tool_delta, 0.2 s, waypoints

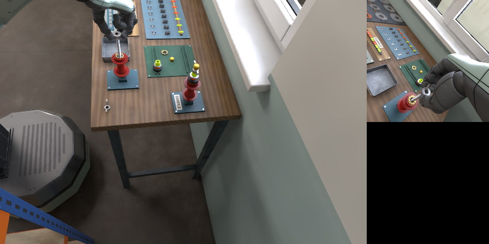R -136 477 586, 0 100 0, 82 0 58, 16, tips 19 37 148, 31 73 150, 8 73 150, -13 50 68. Base. Camera 1467, 11 85 52, 99 -13 0

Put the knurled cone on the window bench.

R500500496500500500486t501511497i499492498m500496498r500502499 B500500500
